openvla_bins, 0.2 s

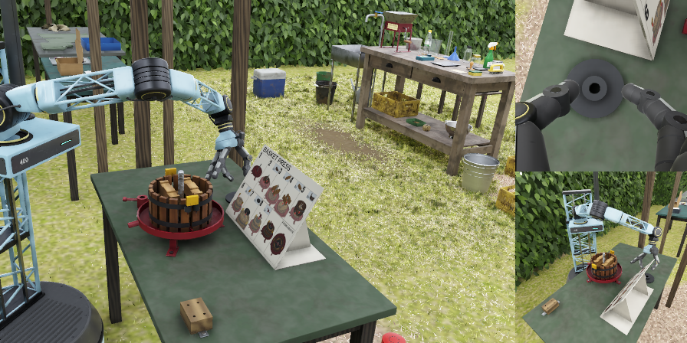R -78 9 2037, 26 96 -2, -78 20 -59, 52, tips 0 -39 176, 30 125 157, 0 36 178, -30 125 157. Base. Camera 909, 6 -92 -38

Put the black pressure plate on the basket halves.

130 143 137 133 122 129 87 128 128 128 128 128 128 128 128 128 128 128 128 128 128 128
